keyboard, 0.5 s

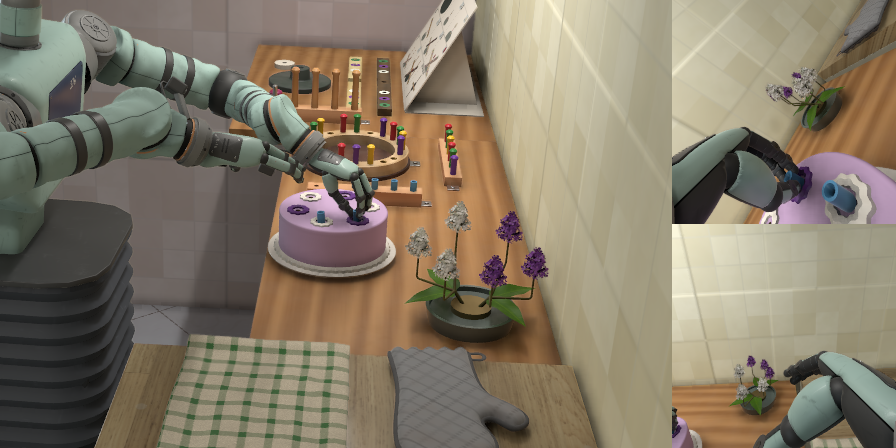R -72 574 1450, 37 64 67, 91 -12 -40, 81, tips 13 -10 103, 18 89 104, 3 90 105. L 63 755 1733, 34 94 -2, -87 32 39, 4, tips 13 -33 103, 20 -49 105, 5 -49 105. Base. Camera 857, 2 41 91, 100 -4 0

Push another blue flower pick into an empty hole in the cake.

L> a2 r7 z6 thumb -1 10 2 index 2 -12 3 middle 1 -11 4
